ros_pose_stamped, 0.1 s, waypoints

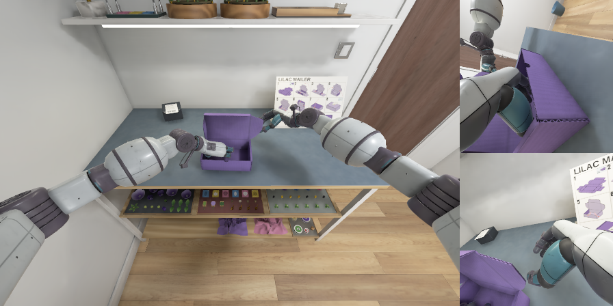R 903 -161 942, 2 78 -63, 100 -3 0, 46, tips 22 25 153, 30 91 155, 6 92 155. L 793 53 844, 59 -10 -80, 8 99 -7, 56, tips 20 -20 153, 30 -96 154, 5 -96 155. Base. Head 0 45. Camera 191 0 1448, 71 0 -70, 0 -100 0
right_pose: {position: {x: 0.9029, y: -0.1606, z: 0.9419}, orientation: {x: -0.647, y: -0.629, z: -0.310, w: 0.299}}
right_gripper: {position: 0.0461}
right_thumb: {thumb_x: 0.0217, thumb_y: 0.0250, thumb_z: 0.1531}
right_index: {index_x: 0.0297, index_y: 0.0913, index_z: 0.1547}
right_middle: {middle_x: 0.0061, middle_y: 0.0916, middle_z: 0.1548}
left_pose: {position: {x: 0.7928, y: 0.0527, z: 0.8441}, orientation: {x: 0.025, y: 0.949, z: -0.046, w: 0.312}}
left_gripper: {position: 0.0560}
left_thumb: {thumb_x: 0.0204, thumb_y: -0.0198, thumb_z: 0.1528}
left_index: {index_x: 0.0302, index_y: -0.0961, index_z: 0.1541}
left_middle: {middle_x: 0.0054, middle_y: -0.0963, middle_z: 0.1545}
base: {forward: 0.0000, left: 0.0000, turn_left: 0.000}
head: {pan: 0.002, tilt: 0.784}

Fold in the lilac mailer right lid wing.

right_pose: {position: {x: 0.8628, y: -0.1407, z: 0.9319}, orientation: {x: -0.649, y: -0.626, z: -0.316, w: 0.294}}
right_thumb: {thumb_x: 0.0216, thumb_y: 0.0241, thumb_z: 0.1533}
right_index: {index_x: 0.0298, index_y: 0.0928, index_z: 0.1542}
right_middle: {middle_x: 0.0060, middle_y: 0.0914, middle_z: 0.1548}
left_pose: {position: {x: 0.7927, y: 0.0540, z: 0.8186}, orientation: {x: 0.028, y: 0.953, z: -0.038, w: 0.300}}
left_gripper: {position: 0.0571}
left_thumb: {thumb_x: 0.0344, thumb_y: -0.0199, thumb_z: 0.1537}
left_index: {index_x: 0.0350, index_y: -0.0995, index_z: 0.1548}
left_middle: {middle_x: 0.0055, middle_y: -0.0963, middle_z: 0.1545}
base: {forward: 0.0001, left: 0.0002, turn_left: -0.001}
head: {pan: -0.015, tilt: 0.785}
